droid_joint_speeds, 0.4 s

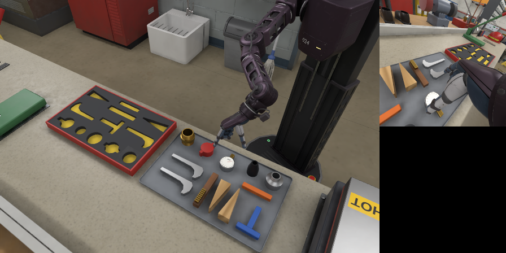R joints 76 -9 -82 54 31 -78 112, 636 134 129, 24 31 -92, 79 -61 0, 59, tips 13 -10 104, 13 88 104, 5 36 63, -8 34 55, -18 33 50. Torso joints 740. Base. Camera 1075 555 849, -38 -57 -73, -83 56 0

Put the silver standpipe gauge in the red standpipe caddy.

[-0.01, 0.04, -0.32, -0.02, 0.15, 0.26, 0.11, 0.56, 0.000, 0.040, 0.005, 0.000, -0.043, 0.005, -0.002, 0.001, -0.005, 0.000, 0.002, -0.005, 0.000, 0.001, -0.006, 0.000, 0.000, 0.000, 0.000]
